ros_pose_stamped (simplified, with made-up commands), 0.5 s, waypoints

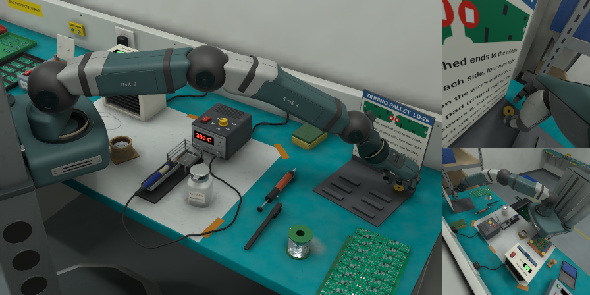R 774 -384 38, 33 21 -92, 53 -85 0, 19, tips 15 23 124, 15 70 125, 6 44 74. Base. Camera -99 -1100 917, 37 71 -60, 89 -46 0
pose: {position: {x: 0.7742, y: -0.3839, z: 0.0378}, orientation: {x: -0.942, y: -0.271, z: -0.191, w: 0.056}}
gripper: {position: 0.0190}
thumb: {thumb_x: 0.0148, thumb_y: 0.0231, thumb_z: 0.1239}
index: {index_x: 0.0155, index_y: 0.0703, index_z: 0.1252}
middle: {middle_x: 0.0062, middle_y: 0.0437, middle_z: 0.0742}
base: {forward: 0.0000, left: 0.0000, turn_left: 0.000}

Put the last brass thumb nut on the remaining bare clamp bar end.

pose: {position: {x: 0.7775, y: -0.3819, z: 0.0204}, orientation: {x: -0.941, y: -0.273, z: -0.192, w: 0.057}}
gripper: {position: 0.0191}
thumb: {thumb_x: 0.0149, thumb_y: 0.0229, thumb_z: 0.1239}
index: {index_x: 0.0154, index_y: 0.0704, index_z: 0.1251}
middle: {middle_x: 0.0061, middle_y: 0.0439, middle_z: 0.0741}
